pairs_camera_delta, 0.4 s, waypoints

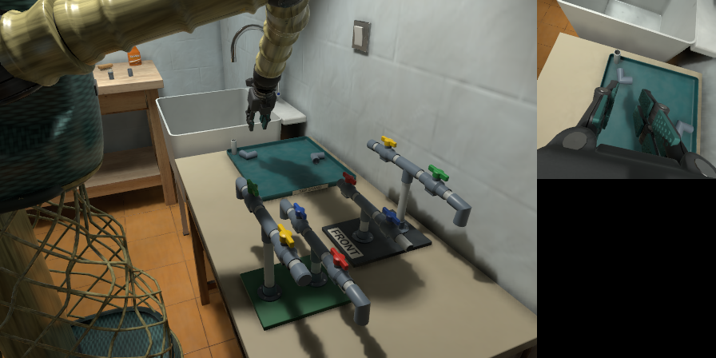R -40 -199 1331, -16 51 85, 95 -17 28, 36. Base. Camera 653, -2 -88 -48

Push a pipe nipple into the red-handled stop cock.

position x=-91 y=-9 z=+138 rotation rx=+11.2 ry=-1.7 rz=+3.6 | base forward=+0 left=+0 turn_left=+0.0
